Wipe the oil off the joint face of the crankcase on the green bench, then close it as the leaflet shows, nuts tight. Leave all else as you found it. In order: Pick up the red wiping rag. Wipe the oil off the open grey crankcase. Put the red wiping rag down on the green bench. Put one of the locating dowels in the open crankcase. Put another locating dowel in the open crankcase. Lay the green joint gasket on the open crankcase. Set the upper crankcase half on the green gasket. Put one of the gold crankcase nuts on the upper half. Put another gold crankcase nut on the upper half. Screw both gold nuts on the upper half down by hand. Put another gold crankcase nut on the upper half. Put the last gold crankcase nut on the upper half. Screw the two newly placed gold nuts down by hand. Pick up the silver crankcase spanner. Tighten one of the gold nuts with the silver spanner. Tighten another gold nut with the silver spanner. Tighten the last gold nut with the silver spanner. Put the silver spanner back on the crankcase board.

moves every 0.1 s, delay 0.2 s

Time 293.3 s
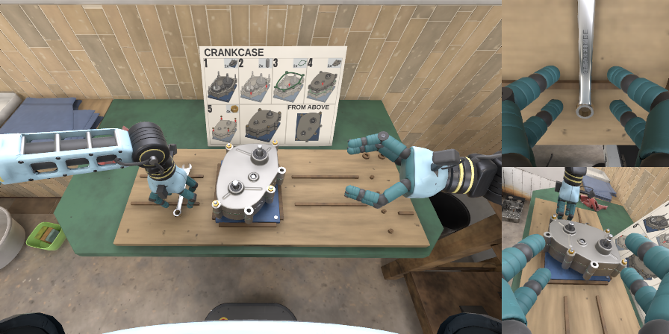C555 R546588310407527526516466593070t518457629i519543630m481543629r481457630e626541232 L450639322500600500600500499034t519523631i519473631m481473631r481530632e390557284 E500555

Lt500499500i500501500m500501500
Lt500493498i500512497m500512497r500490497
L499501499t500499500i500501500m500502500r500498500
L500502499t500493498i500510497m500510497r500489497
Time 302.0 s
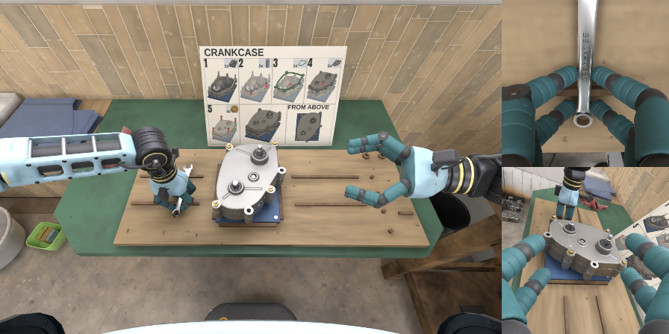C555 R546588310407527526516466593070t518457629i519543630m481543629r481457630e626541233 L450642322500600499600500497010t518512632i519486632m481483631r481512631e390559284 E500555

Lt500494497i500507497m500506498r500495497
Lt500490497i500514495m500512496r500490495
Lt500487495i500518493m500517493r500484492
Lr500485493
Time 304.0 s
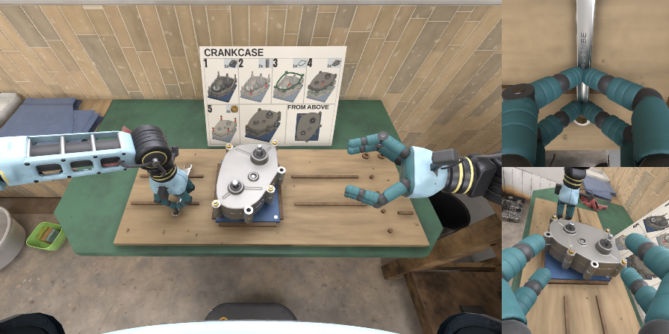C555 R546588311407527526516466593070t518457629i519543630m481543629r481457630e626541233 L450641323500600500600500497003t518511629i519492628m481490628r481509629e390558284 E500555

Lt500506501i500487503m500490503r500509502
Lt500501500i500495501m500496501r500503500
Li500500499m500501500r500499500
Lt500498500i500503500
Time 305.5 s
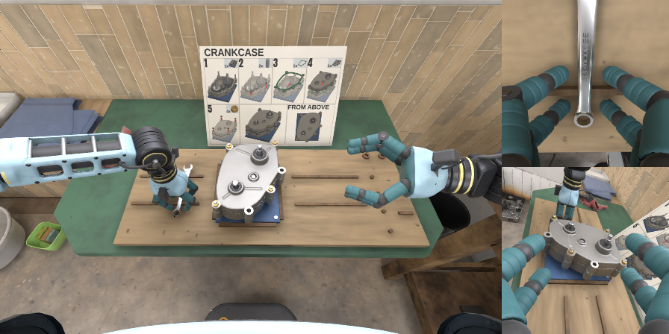C555 R546588310407527526516466593070t518457629i519543630m481543629r481457630e626541233 L450642322500600499600500497030t519523631i519477632m481477631r481523632e390559284 E500555

L499498492512501499500e489495489
L498498490516501499500
L499497489518501499500
L499498488519501499500
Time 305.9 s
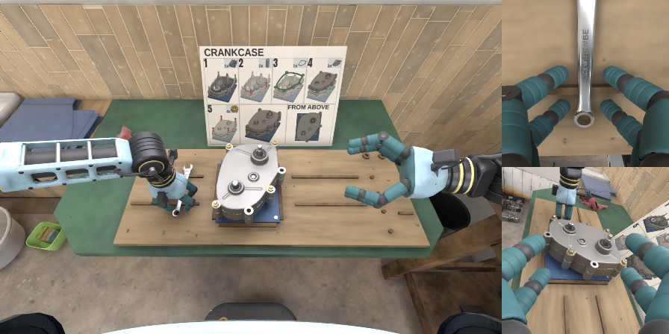C555 R546588310407527526516466593070t518457629i519543630m481543629r481457630e626541232 L450642321500600509600500496030t519523631i519477632m481477631r481523632e387557281 E500555

L499498490517501499500
L499499492513501499500
L499499495508500499500
hold
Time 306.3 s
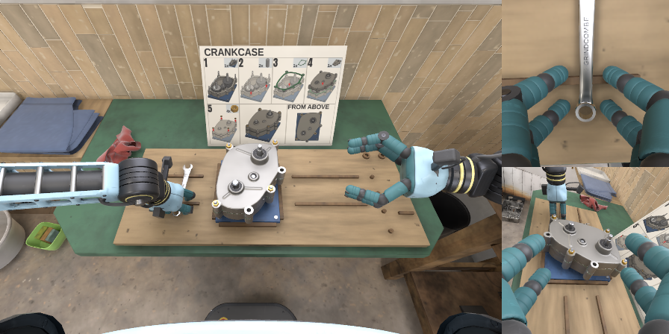C555 R546588310407527526516466593070t518457629i519543630m481543629r481457630e626541233 L449641318502595530600500495030t519523631i519477632m481477631r481523632e383558275 E500555

hold
Lt500494500i500506500m500506500r500494500
hold
Lt500494500i500506500r500494500
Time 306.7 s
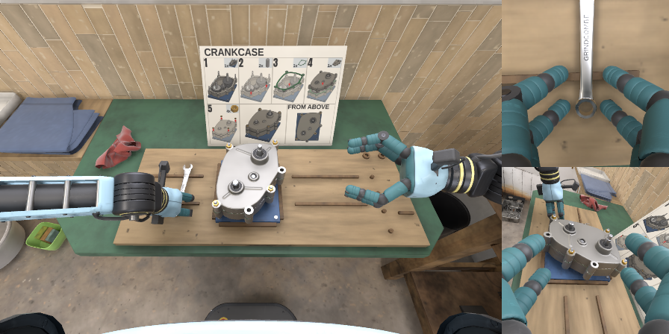C555 R546588311407527526516466593070t518457629i519543630m481543629r481457630e626541233 L449641317502594535600500495030t519523631i519477632m481477631r481523631e382559274 E500555

Lt500494500i500506500m500506500r500494500
Lt500494500i500506500m500506500r500494500
Lt500494500i500506500m500506500r500494500
L500500499t500494499i500506499m500501499r500499499
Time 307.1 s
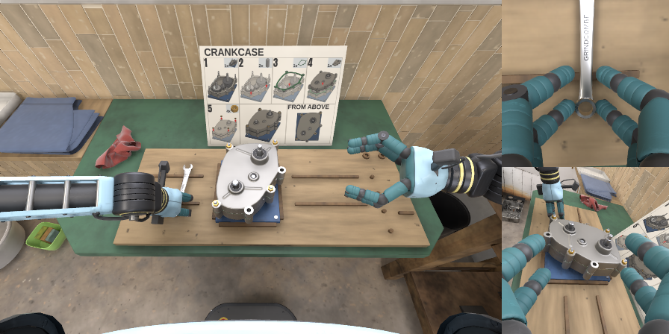C555 R546588311407527526516466593070t518457629i519543630m481543629r481457630e626541233 L449641317502594534600500495015t519515631i519484632m481483631r481517632e382559274 E500555

Lt500494500i500506500
Lt500495500i500506500
Lt500495500i500505500
Lt500499499i500503499m500504499r500495499
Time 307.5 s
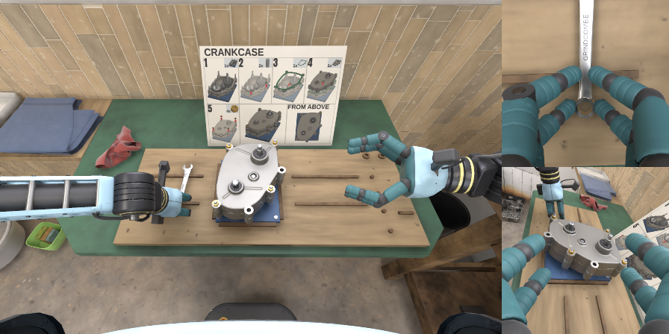C555 R546588311407527526516466593070t518457629i519543630m481543629r481457630e626541233 L450641317502594534600500495000t519507631i519492631m481483631r481516631e382559274 E500555

Lt500496497i500507496m500509497r500490497
Lt500499498i500504497m500506498r500493498
L500499501
L500499504
L500499506
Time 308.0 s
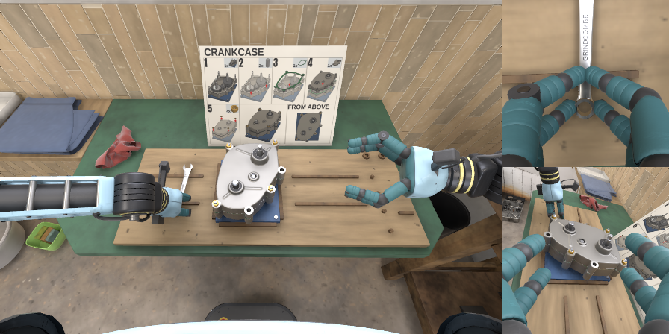C555 R546588311407527526516466593070t518457629i519543630m481543629r481457630e626541233 L450641317502594534600500495000t519507630i519493630m481484631r481515631e382559274 E500555

L500500508
L500500507
L500499506r500495498
Lt500502500i500498500m500503499r500498499
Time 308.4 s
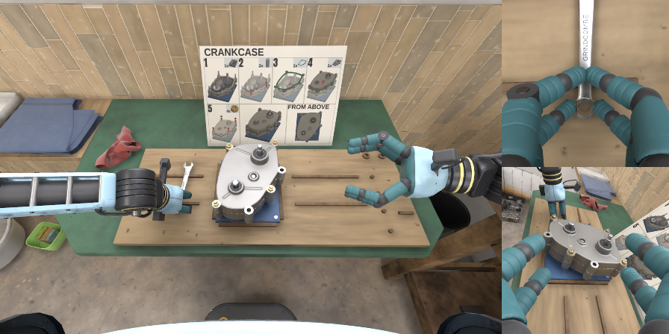C555 R546588311407527526516466593070t518457629i519543630m481543629r481457630e626541233 L450641320502594534600500495000t519507630i519493630m481484631r481515631e383559275 E500555

Lt500510501i500490501m500498500r500503500
L500500500t500514501i500485501m500495500r500506500
Lt500513501m500494500r500506500
Lr500505500
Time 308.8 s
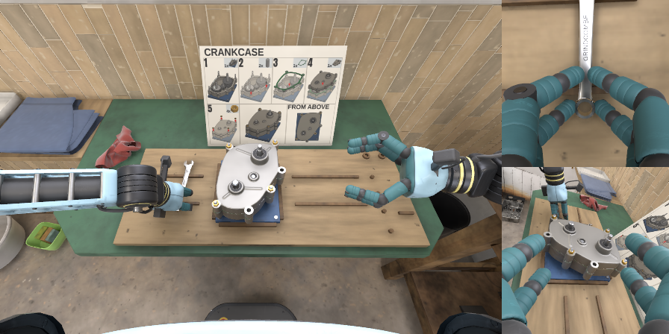C555 R546588310407527526516466593070t518457629i519543630m481543629r481457630e626541233 L450641321502594534600500495012t519515631i519487631m481482631r481517631e383559276 E500555

hold
Lm500499500r500501500
hold
L499500499497500500500
L499501500493500501500
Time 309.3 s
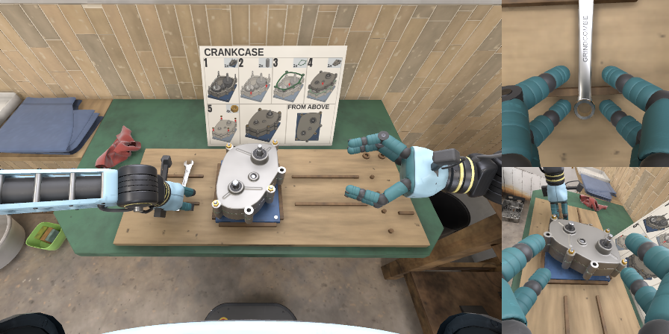C555 R546588310407527526516466593070t518457629i519543630m481543629r481457630e626541233 L450641321502594534600500495028t519522631i519478631m481478631r481522631e384559276 E500555

L499501501488500501500
L500502502484501501500
L500502502482501501500
L500502503482500501500
